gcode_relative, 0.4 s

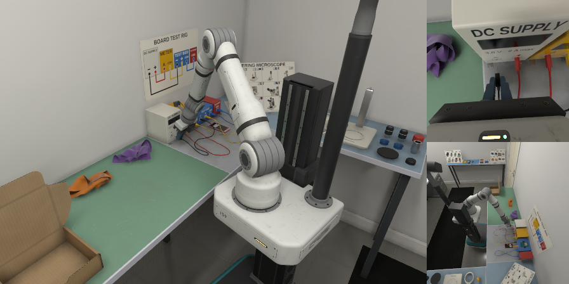R -71 -583 50, 7 -43 -90, -98 -18 1, 10. Base. Camera 715 462 800, -60 -62 -51, -72 69 2

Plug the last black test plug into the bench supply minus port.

G91 G1 X0.9 Y-14.2 Z-1.5 A-0.2 B-0.5 C-0.5 S0.3
